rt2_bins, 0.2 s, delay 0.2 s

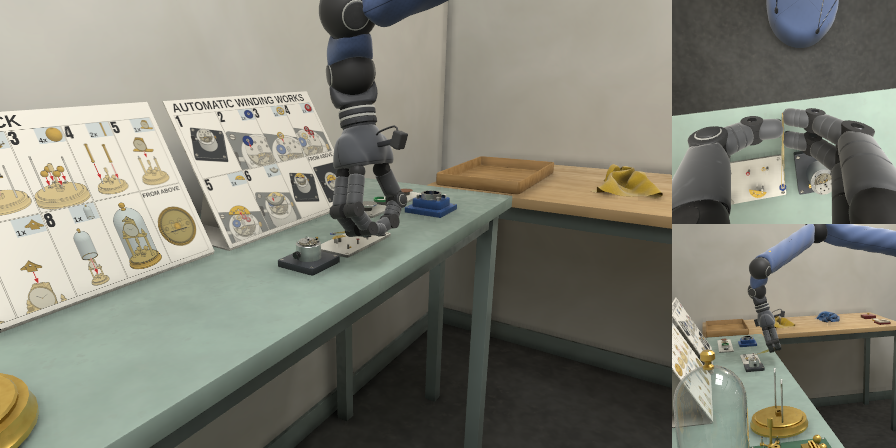R 792 -161 56, -27 6 -96, 0 100 6, 0, tips 0 -12 158, 15 7 160, -15 9 160. Base. Camera 256 433 314, 70 -66 -29, -69 -72 -2

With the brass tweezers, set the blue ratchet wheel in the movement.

0 126 156 131 128 127 114 255 128 128 128 128 128 128 128 128 128 128 128 128
